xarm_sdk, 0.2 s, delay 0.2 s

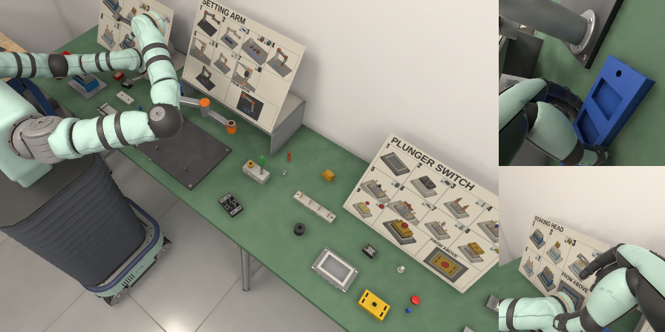R 473 -76 348, -24 65 -72, 94 35 0, 35, tips 13 7 104, 13 71 105, 5 37 62. L 539 -84 13, 34 -1 -94, 0 100 0, 48, tips 13 -9 104, 17 -70 105, 3 -70 105. Base. Camera -50 -980 1089, 41 34 -85, 63 -78 0
right.set_servo_cartesian([472.9, -76.1, 347.6, 179.9, -43.7, 110.8])
right.set_gripper_position(365)
right.move_thumb(12.9, 6.9, 104.1)
right.move_index(13.1, 71.4, 105.1)
right.move_middle(5.1, 36.7, 62.3)
left.set_servo_cartesian([539.0, -84.0, 13.4, -179.7, 19.7, 179.9])
left.set_gripper_position(511)
left.move_thumb(13.4, -9.1, 104.3)
left.move_index(17.1, -70.0, 105.0)
left.move_middle(3.4, -70.2, 105.1)
base.move(0.0, 0.0, 0.0)

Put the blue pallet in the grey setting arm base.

right.set_servo_cartesian([473.5, -76.1, 347.4, 179.9, -43.7, 110.8])
right.set_gripper_position(370)
right.move_thumb(13.0, 6.4, 104.1)
right.move_index(13.1, 71.7, 105.1)
right.move_middle(5.1, 36.7, 62.4)
left.set_servo_cartesian([539.2, -83.7, 36.7, -180.0, 19.7, 180.8])
left.set_gripper_position(352)
left.move_thumb(15.2, -41.0, 96.9)
left.move_index(17.1, -45.0, 100.1)
left.move_middle(3.5, -56.2, 102.1)
base.move(0.1, 0.3, 0.0)
